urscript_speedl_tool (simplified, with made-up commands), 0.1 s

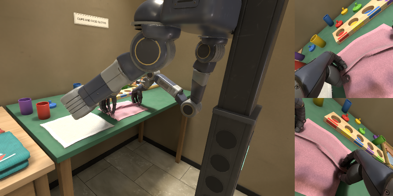R -42 397 1021, 3 100 -9, -76 8 64, 25, tips 16 28 125, 21 63 126, 5 71 126, -13 63 122, -28 63 109. L -185 398 877, 9 100 -2, 77 -8 -64, 21, tips 15 -27 124, 21 -63 126, 4 -65 126, -13 -59 122, -28 -62 109. Base. Camera 417, 2 33 94, 100 -7 0

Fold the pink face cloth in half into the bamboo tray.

right: speedl(in_tool([-0.001, 0.005, 0.003, 0.00, 0.00, 0.00]), a=5)
right: rq_move(216)
right: set_thumb([-0.005, 0.016, 0.000])
right: set_index([0.000, -0.018, 0.000])
right: set_middle([-0.005, 0.010, -0.004])
right: set_ring([0.000, -0.016, 0.000])
right: set_little([0.000, 0.000, 0.000])
left: speedl(in_tool([-0.002, 0.024, 0.000, 0.00, 0.00, 0.00]), a=5)
left: rq_move(225)
left: set_thumb([0.000, -0.015, 0.000])
left: set_index([0.000, 0.017, 0.001])
left: set_middle([0.000, 0.012, 0.001])
left: set_ring([0.000, 0.000, 0.000])
left: set_little([0.000, 0.000, 0.000])
set_base([0.000, 0.000, 0.00])
